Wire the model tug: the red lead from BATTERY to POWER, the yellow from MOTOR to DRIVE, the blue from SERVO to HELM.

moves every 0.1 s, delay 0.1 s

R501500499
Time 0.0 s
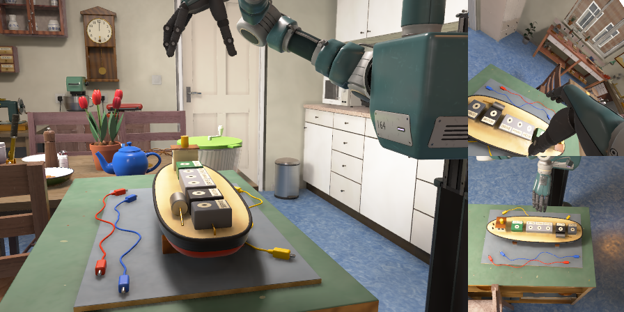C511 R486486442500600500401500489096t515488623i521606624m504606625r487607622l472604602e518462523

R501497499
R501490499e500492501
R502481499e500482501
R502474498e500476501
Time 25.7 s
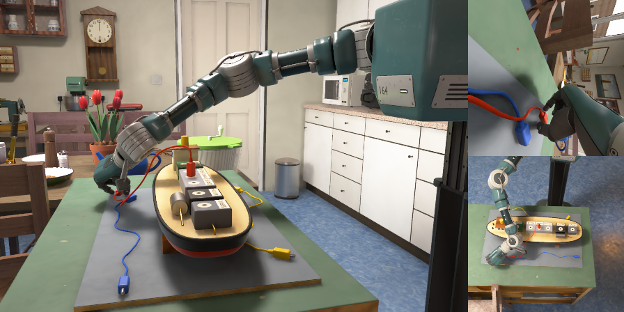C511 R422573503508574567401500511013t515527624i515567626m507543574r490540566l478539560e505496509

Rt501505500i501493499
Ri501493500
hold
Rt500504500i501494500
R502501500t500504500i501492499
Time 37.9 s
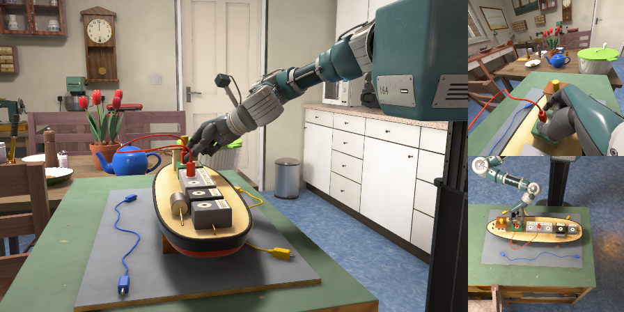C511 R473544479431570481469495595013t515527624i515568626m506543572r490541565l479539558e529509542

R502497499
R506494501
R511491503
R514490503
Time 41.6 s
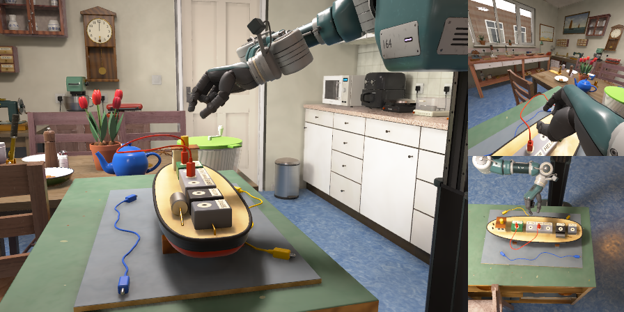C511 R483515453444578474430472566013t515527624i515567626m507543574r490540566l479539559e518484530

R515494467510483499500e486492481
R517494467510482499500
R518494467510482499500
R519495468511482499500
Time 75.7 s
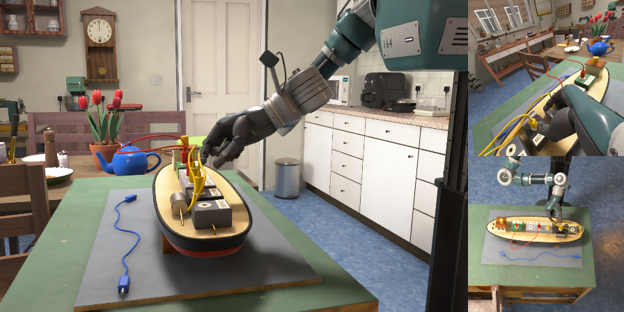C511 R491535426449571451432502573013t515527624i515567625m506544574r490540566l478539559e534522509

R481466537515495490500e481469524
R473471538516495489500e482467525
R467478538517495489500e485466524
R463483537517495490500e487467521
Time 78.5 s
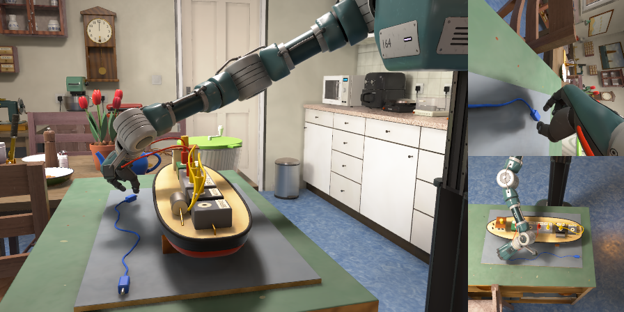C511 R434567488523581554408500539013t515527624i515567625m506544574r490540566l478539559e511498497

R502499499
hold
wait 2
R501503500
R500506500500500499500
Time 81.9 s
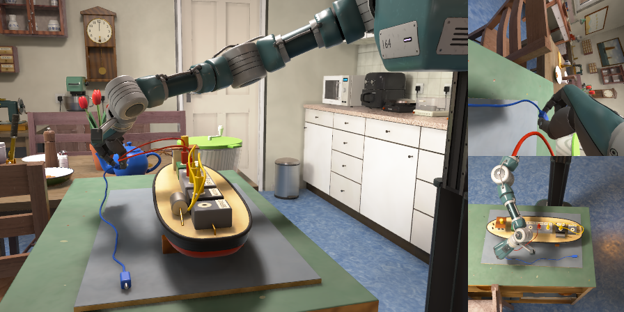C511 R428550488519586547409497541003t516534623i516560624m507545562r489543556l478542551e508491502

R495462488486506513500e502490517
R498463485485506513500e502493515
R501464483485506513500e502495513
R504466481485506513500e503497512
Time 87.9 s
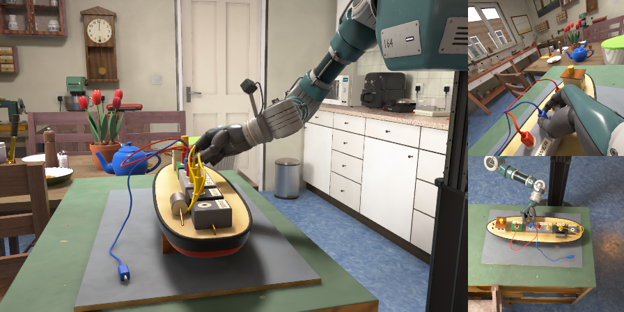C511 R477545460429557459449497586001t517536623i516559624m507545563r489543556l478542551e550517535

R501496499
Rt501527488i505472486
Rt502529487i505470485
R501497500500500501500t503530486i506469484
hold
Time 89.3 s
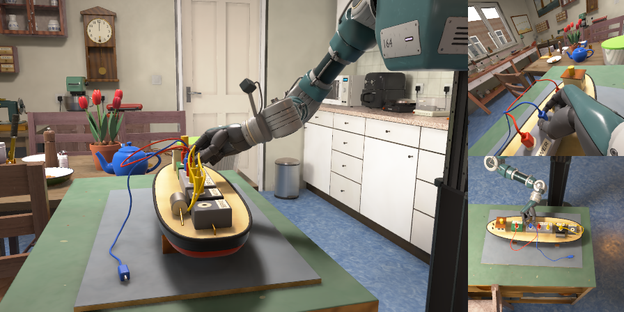C511 R477545460429557459449497586005t516533624i516561625m507545563r489543556l478542551e550518535

Rt499493500i499505500m500500504r500499502
Rt499495500i499503500m500499504r500498506l501498505
Rm499500505r500499504l501499504
Rt500500501m499499507r500499506l501498504
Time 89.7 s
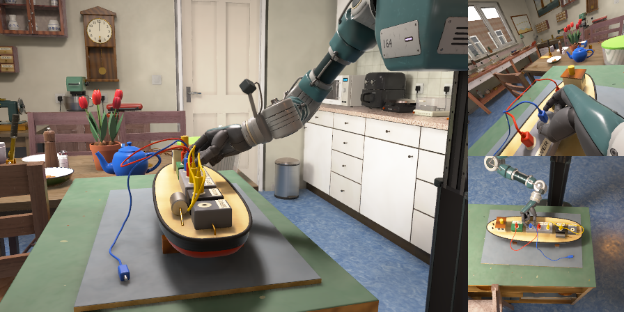C511 R477545460429557460449497586014t515527624i515567625m507544566r490542558l478540553e550518535

Rr500499505l501500504
R501499499m500499504
R501498499m500500502l500500502
R502497500l500500501
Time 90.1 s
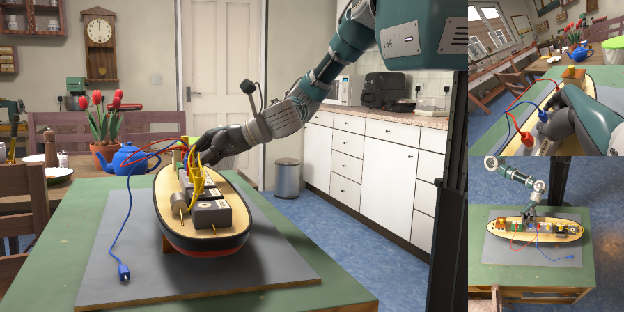C511 R477545460429557460449497586013t515527625i515567625m506543573r490540565l479539558e550518534

R505493502
R509487505500499500500
R515477505502497500500
R517469503504493499500
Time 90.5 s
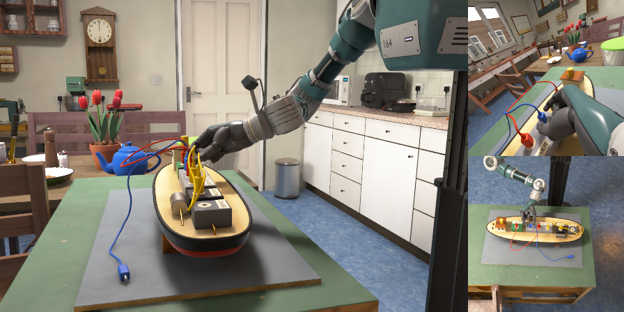C511 R479542461429557459448497585013t515527625i515567625m506543574r490540566l478539559e550517536

R514464493506489498500e491483513
R508462482508485497500e482484505
R500467469509483497500e475490492
R495473461509483497500e471494483
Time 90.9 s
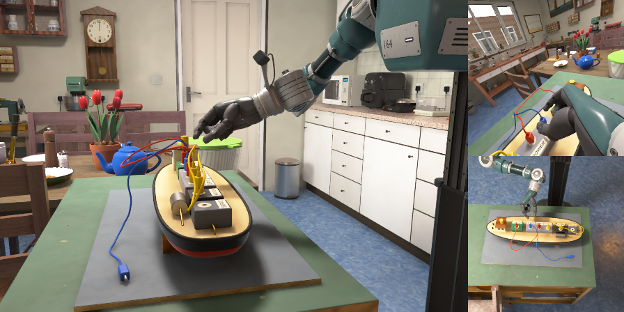C511 R484529459437563454437492577013t515527625i515567625m506543574r490540566l478539559e547511540

R490481456509483497500e468496477
R487486454509482497500e468495475
R483491454509482497500e469493474
R481494454509482497500e470491473
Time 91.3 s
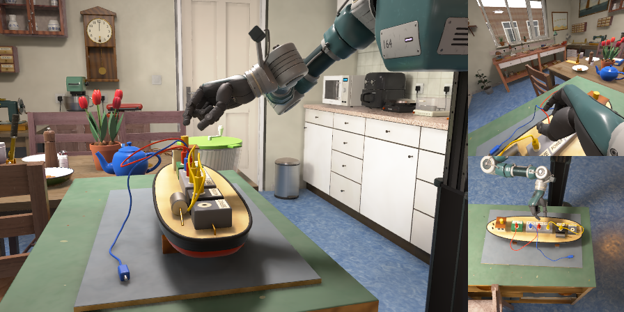C511 R481521442452572449420487558013t515527625i515567625m506543574r490540566l478539559e535509531

R479497454510482497500e471489472
R478499455510482497500e473488472
R477503456509482497500e475488472
R477507456509483497500e477488472
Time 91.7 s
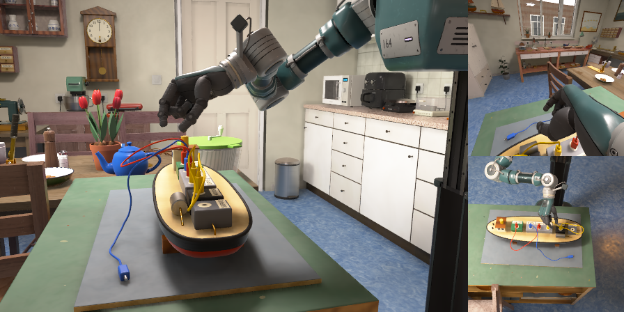C511 R473520423468580450407484534013t515527625i515567625m506543574r490540566l478539559e523505519

R477512457509483497500e479488471
R478516459509483497500
R480524463509482496500
R482530467509482497500
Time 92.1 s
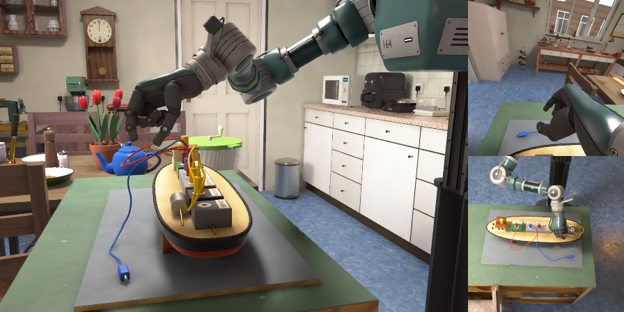C511 R464524406484588455401486508013t515527625i515567625m506543574r490540566l478539559e514501506

R485537473509483497500
R488541478509483497500
R492546484509483497500e495497479
R495548488509483497500
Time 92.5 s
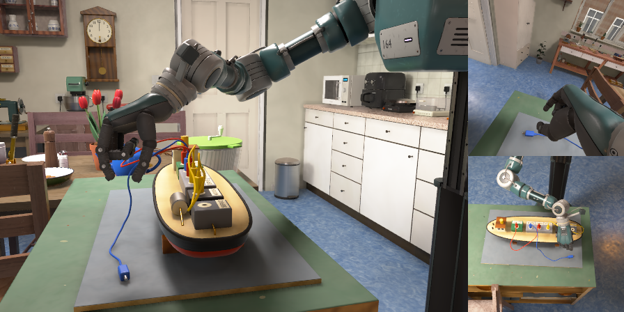C511 R458538395499593465402492482013t515527625i515567625m506543574r490540566l478539559e511499496

R498548494508485498500
R502546497506488498500
R504540501504493499500
R504532501502497500500
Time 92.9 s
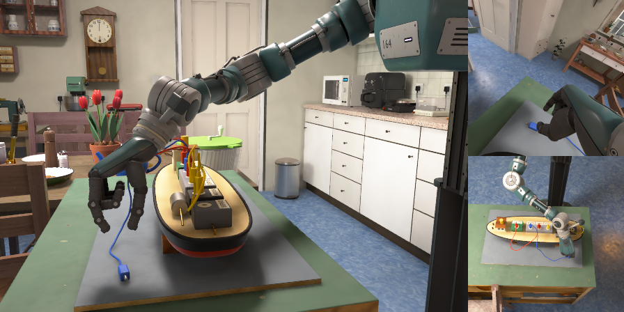C511 R457557392509597476408499461013t515527625i515567625m506543574r490540566l478539559e510500489

R503523502501499500500
R503514501
R502506500
hold
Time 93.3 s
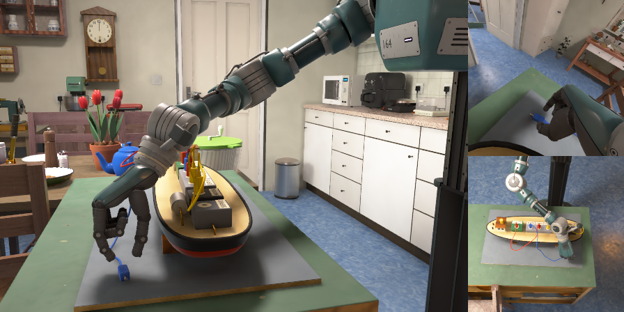C511 R457567393510597478409500458013t515527625i515567625m506543574r490540566l478539559e512503487

hold
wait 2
R500503499
R498507498500501500500
R498511498
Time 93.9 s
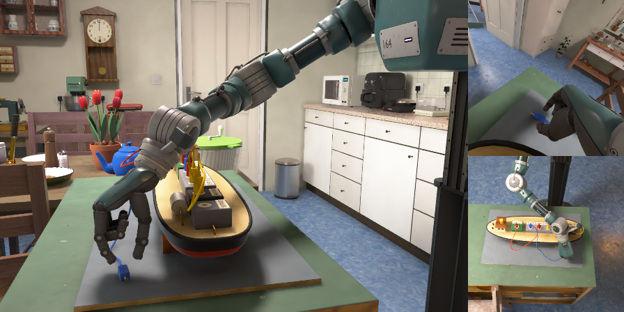C511 R457568393510597478409500459013t515527625i515567625m506543574r490540566l478539559e513504487

R499511499
R501510500e501501495
R501508499e500500496
hold
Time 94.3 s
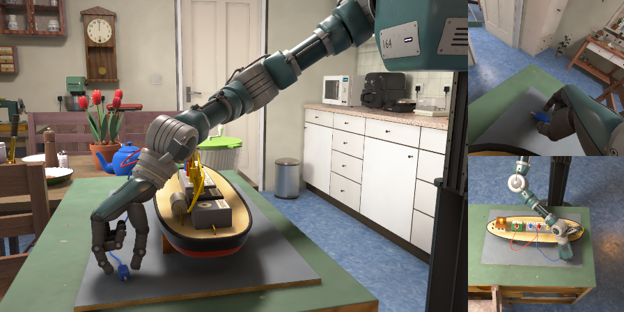C511 R457572393510597478409500459013t515527625i515567625m506543574r490540566l478539559e513505484

hold
hold
R502501499t500504500i500499501
Rt500506500i500497501
Ri500495500
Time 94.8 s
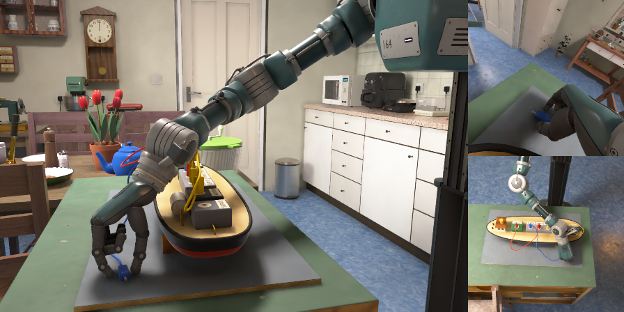C511 R457573393510597478409500459013t515527625i515567625m506543574r490540566l478539559e513505484

Rt500507500i501493500
Rt500507500i501493500
Rt500507499i501494500
Rt500504499i500497499
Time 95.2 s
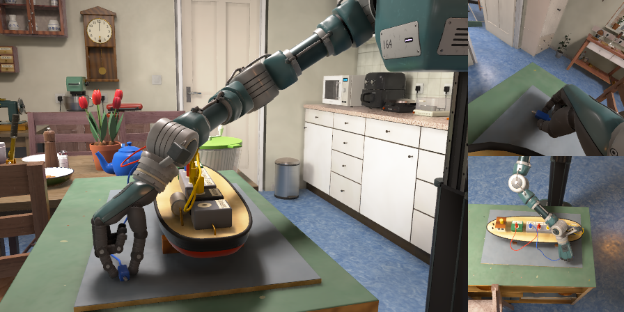C511 R457573393510597478409500459005t515532625i516560626m506543574r490540566l478539559e513505484

R500501500t501514495i502488495m500500499r500500499l501500499
R500496499t502524491i504478491m500500497r500500497l501500497
R500488499t503531487i505472487
R501474497502499502500t502526489i503475489m500500497r500500497l501500497
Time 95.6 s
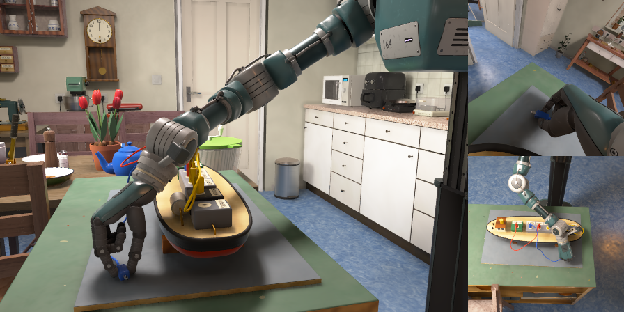C511 R456573393510597478409500459001t515535625i519559626m506543572r490540564l479539557e513505484

R501464497504498504500t504517494i500483493m500500497r500500497l501501498
R502459496507496508500t505513496i500487495m500500497l501501498
R503462497510495511500t506515495i501485494m500500497r500500497l500500498e489479501
R506465497512494513500t505514496i501486495m500500497l500500498e489478498
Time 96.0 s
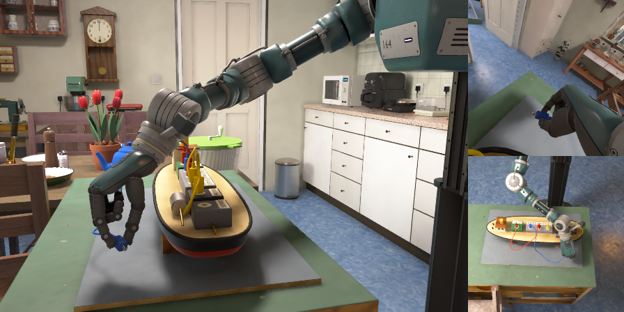C511 R456559392503599485410496456001t514535625i516559626m506543568r490540561l479540555e510500486

R507467497513493514500t503515495i502485495m500500497r500501497l500500498
R508468497513492514500t502519493i503482493m500500497l500501498
R509469497514492514500t501516495i502485495m500500497r500501498
R511469498514493514500m500501498r500501499l500501499
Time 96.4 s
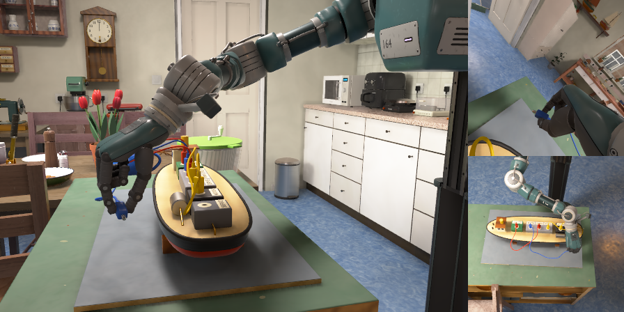C511 R458546392484599502417488446002t516535625i516559626m506544565r490541558l479540552e506492485

R514470499514493514500t501514495i502486495r500501499l500501499
R516471500513493514500t502517494i503483493m500501499e493479495
R518473500513493514500t502520493i503481492r500501499e493477494
R520474501513493514500t503523492i504478491r500501499e494479493
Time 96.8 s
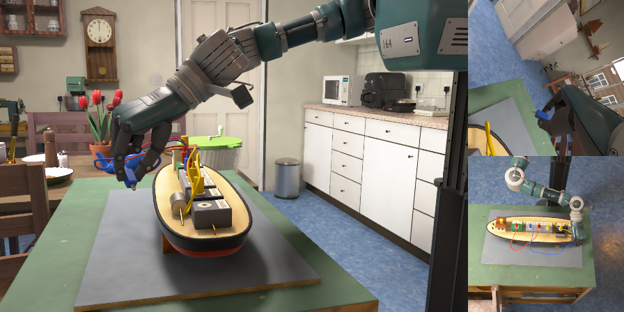C511 R462533393464592517426483435002t516534625i516559625m506545563r490542557l478541551e504484483

R522476501514493514500t503525490i505476490
R525479502514493514500t503528488i505474488r499501500
R527482503513493514500t503529488i505472487
R530486504513493514500
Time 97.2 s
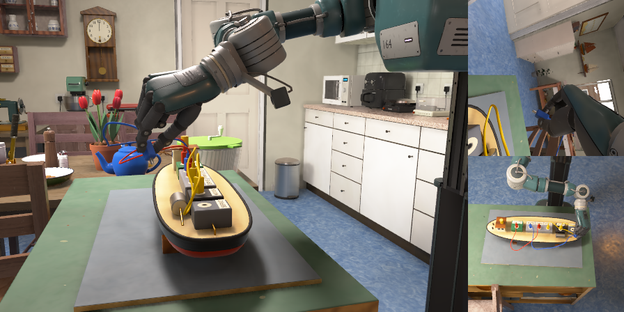C511 R471524394445578529436482425002t516535625i516559626m506545563r490543556l478542551e502476480

R531490504513493514500
R533496505514493514500e500491484
R533501506514493514500e501493482
R533508506513493514500e502497480
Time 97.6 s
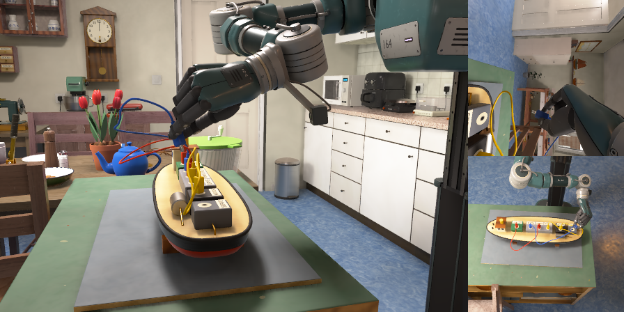C511 R482520397427559535448485416001t515535625i517559626m506545563r490543556l478541551e501473476

R531513506513493514500e504504479
R526519505513494514500e506518483
R520524503513494513500e508530490
R512528501511495511500t504525490i503475488e509534496
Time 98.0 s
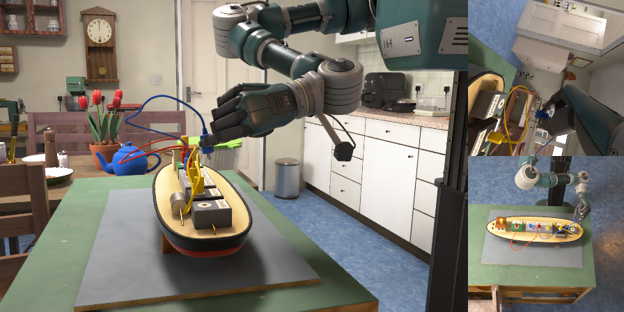C511 R493525399414537536458492409001t515535625i517559626m506545563r490543556l478541551e503474468

R504528500509496509500t503516494i502482493r500501499e509531500
R496527499505498505500t503513496i501486495e508528505
R492524497502499502500e507525509
R491517497e506519510
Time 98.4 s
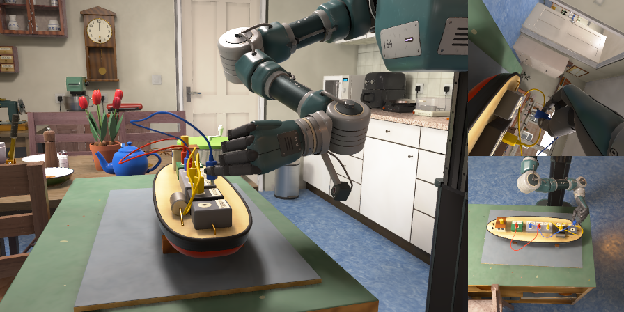C511 R493535399410524535463498407002t516534625i517559626m506545563r490544556l478542551e506487467

R494510498e505514508
R497505499e503510507
R499502499e503509506
Re503508506
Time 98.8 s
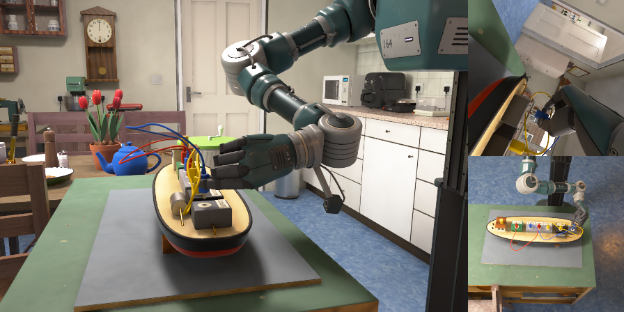C511 R491539398409524535464498407003t516534625i517559626m506545563r490544556l478542551e509494471

hold
R501500500e503508506
Re503509506
hold
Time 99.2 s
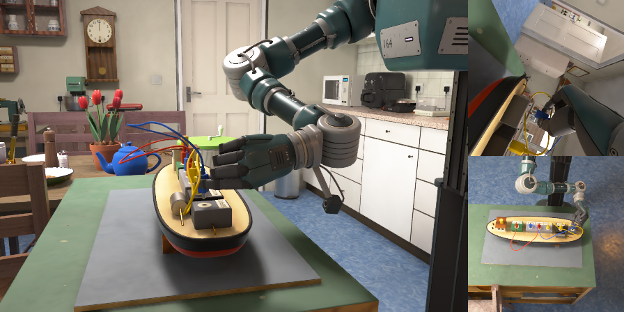C511 R490540398410525535464498407003t516534625i517559626m506545563r490544556l478542551e510497472

hold
hold
R501503500502500502500e503504501
R502505501504500503500e505508502
R502507501e506511503
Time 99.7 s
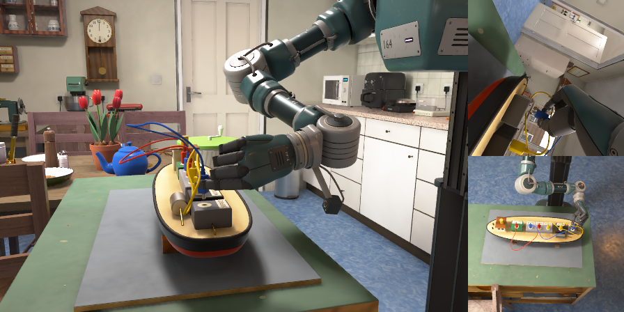C511 R490540398409523535464498407003t516534625i517559626m506545563r490544556l478542551e510499474

R501505500e505510504
R501504500e505510505
R501503500e505509505
R501503500
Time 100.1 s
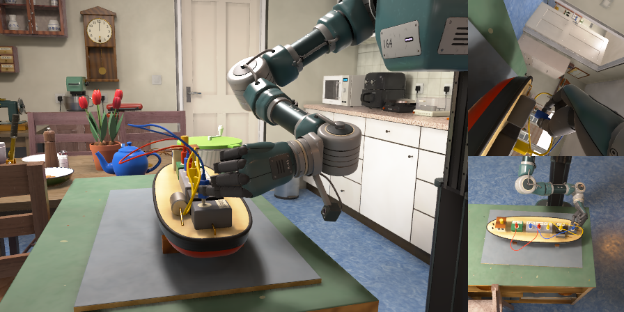C511 R491542399409521536464500407003t516534625i517559626m506545563r490544556l478542551e513503475

hold
hold
hold
R501502500e502504503
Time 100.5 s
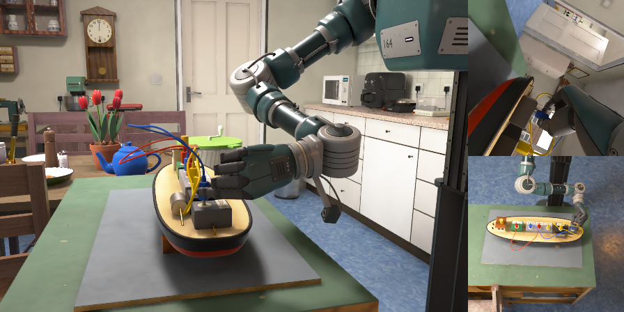C511 R491543399409521535464500407003t516534625i516559626m506545563r490544556l478542551e514504476

R502504501499500500500e505508506
R502506502t503516495i502485495e506510507
R502506502t503518494i502482493e506510506
R501505501t503521492i503479491
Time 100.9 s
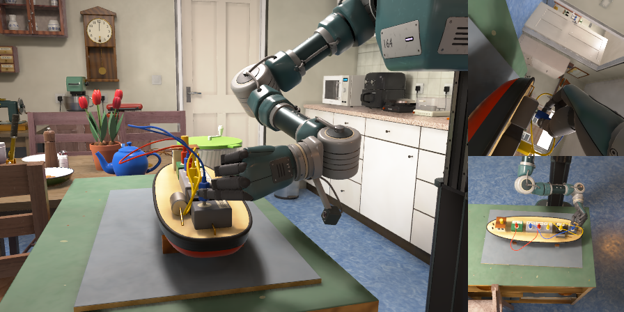C511 R491544399409521535464499407002t515534625i516559626m506545563r490544556l478542551e515507477

R501504500500500500500t504523491i504476490
R500501500t505525490i505474488
R501499499t506528488i506471486
hold
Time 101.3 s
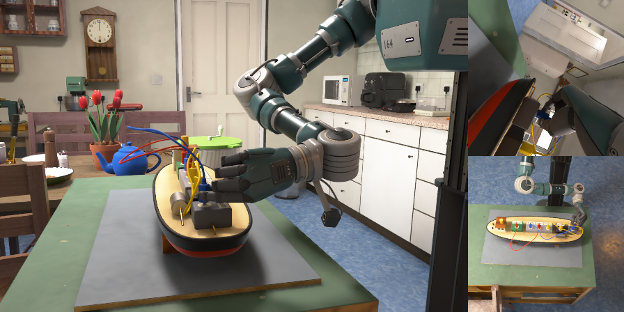C511 R491544399409521535464498407001t515536624i518559626m506545563r490544556l478542551e516508478

R501499500
Rt505520492i504478491
Rt503513496i502486495
hold
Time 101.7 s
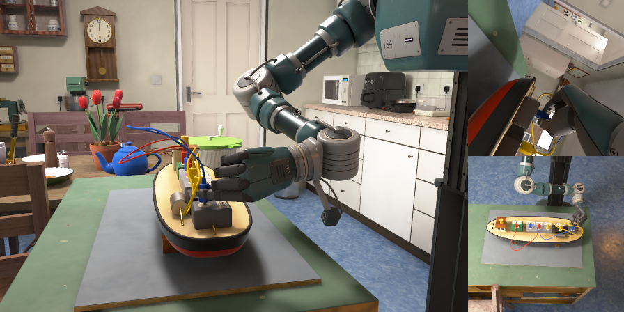C511 R491544399409521535464499407002t516535625i516559626m506545563r490544556l478542551e516508478

hold
hold
hold
hold
R501500498501500500500
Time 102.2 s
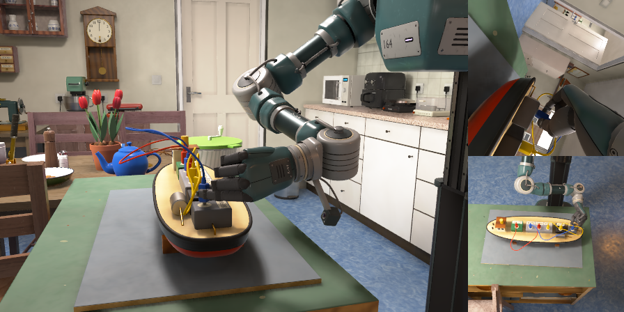C511 R491544399409521535464499407003t516534625i516559626m506545563r490544556l478542551e516508478

hold
hold
hold
hold
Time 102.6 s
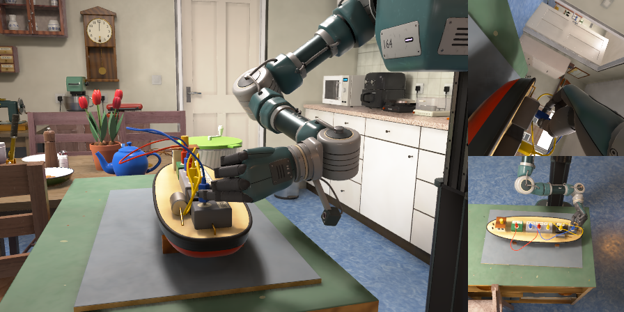C511 R491544399409521535464500407003t515534625i516559626m506545563r490544556l478542551e516508478

hold
R501502500t503516495i503485494
R501505500t503517495i503484494
R501507500t504517494
R502509500t505520493i503480492
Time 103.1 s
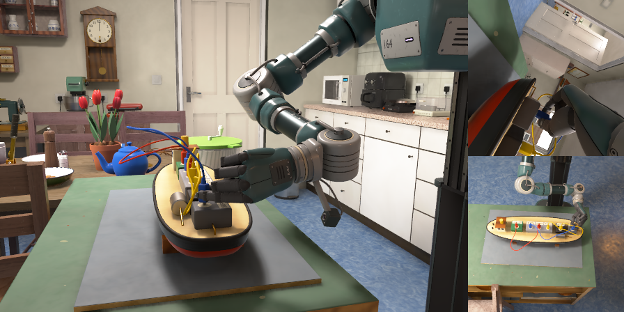C511 R491544399409521535464499407002t514534625i516559626m506545563r490544556l478542551e516508478

R501510501t506524491i504476490
R501509502500500500500t506527489i505473488
Rt507530487i506470485
Rt508532485i507467483
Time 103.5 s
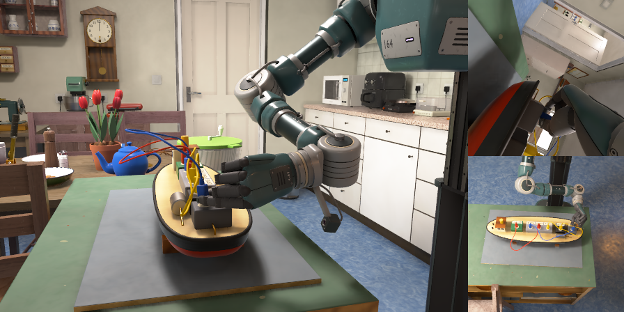C511 R491547399409521535464499407001t513536624i516559626m506545563r490544556l478542551e517509477

R500500500t509533484i507466481
R500495500
R500493500
R501494499t507531486i506469484
